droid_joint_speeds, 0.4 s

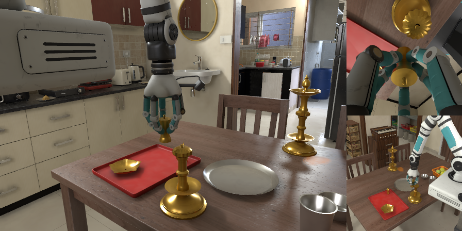R joints 3 33 129 1 17 -148, 446 -16 227, 0 0 -100, -81 58 0, 21, tips 0 -19 145, 18 -6 146, 11 15 146, -11 15 146, -18 -6 145. Torso joints 862. Base. Camera -119 -356 430, 85 47 -25, 48 -88 -3

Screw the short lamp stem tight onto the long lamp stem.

[0.24, -0.22, 0.11, -0.01, 0.11, -0.69, 0.96, 0.000, 0.000, 0.000, 0.000, 0.000, 0.000, 0.000, 0.000, 0.000, 0.000, 0.000, 0.000, 0.000, 0.000, 0.000, 0.000, 0.000, 0.000, 0.000]
